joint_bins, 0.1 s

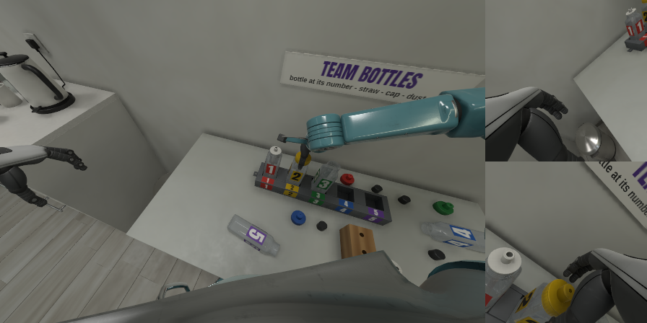R joints 104 54 -118 127 46 -86 118, 446 -287 193, 1 -1 -100, 78 -62 1, 76, tips 14 1 125, 22 92 125, 4 92 126. L joints 113 96 -103 125 88 -57 5, 397 373 293, 0 0 -100, -90 43 0, 85, tips 15 3 124, 21 -97 125, 4 -97 125. Torso joints 352. Base. Camera 127 -14 622, 61 -11 -78, -18 -98 0

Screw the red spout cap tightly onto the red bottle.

135 134 133 132 136 127 118 204 128 128 128 128 128 128 128 128 128 128 128 128 128 128 128 129 224 128 128 128 128 128 128 128 128 128 128 128 128 128
